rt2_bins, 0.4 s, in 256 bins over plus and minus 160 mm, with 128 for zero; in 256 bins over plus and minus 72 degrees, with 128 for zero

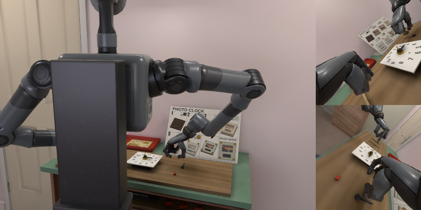R 400 -213 887, -2 1 -100, 23 97 1, 15, tips 17 25 108, 26 68 109, 6 44 74, -13 40 67. L 440 84 913, 33 -26 -91, -71 56 -42, 0, tips 23 -44 81, 24 -48 124, 6 -44 75, -13 -40 66. Base. Camera -789 -277 1406, 97 12 -21, 13 -99 1

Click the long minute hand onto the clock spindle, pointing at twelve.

0 128 102 123 127 127 92 216 128 128 128 128 128 128 128 128 128 128 128 128 128 128 128 128 128 128 255 128 128 128 128 128 128 128 128 128 128 128 128 128 128 128
